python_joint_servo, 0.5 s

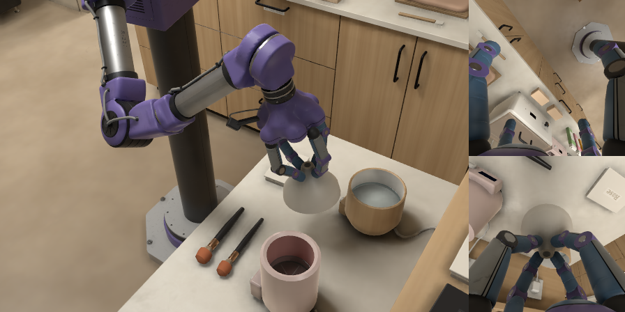R joints 29 39 104 100 -144 1, 613 -439 178, 32 4 -95, 37 91 16, 26, tips 0 -24 179, 23 0 178, 0 22 178, -22 0 178. L joints -1 137 118 -70 81 -93, 444 405 319, 0 0 -100, 0 -100 0, 195, tips 0 110 179, 110 0 179, 0 -110 179, -110 0 179. Camera 846 -1132 916, -36 62 -69, 89 45 -6
right.servo_j([0.499, 0.675, 1.820, 1.753, -2.508, 0.016])
right.gripper.move(0.026)
right.move_thumb(0.000, -0.024, 0.179)
right.move_index(0.023, 0.000, 0.178)
right.move_middle(0.000, 0.022, 0.178)
right.move_ring(-0.022, 0.000, 0.178)
left.servo_j([-0.022, 2.388, 2.055, -1.225, 1.422, -1.631])
left.gripper.move(0.195)
left.move_thumb(0.000, 0.110, 0.179)
left.move_index(0.110, 0.000, 0.179)
left.move_middle(0.000, -0.110, 0.179)
left.move_ring(-0.110, 0.000, 0.179)

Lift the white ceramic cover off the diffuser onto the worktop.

right.servo_j([0.457, 0.587, 1.672, 1.666, -2.503, -0.082])
right.gripper.move(0.011)
right.move_thumb(0.000, -0.010, 0.172)
right.move_index(0.004, 0.000, 0.168)
right.move_middle(0.000, 0.004, 0.168)
right.move_ring(-0.003, -0.001, 0.167)
left.servo_j([-0.024, 2.394, 2.055, -1.223, 1.420, -1.631])
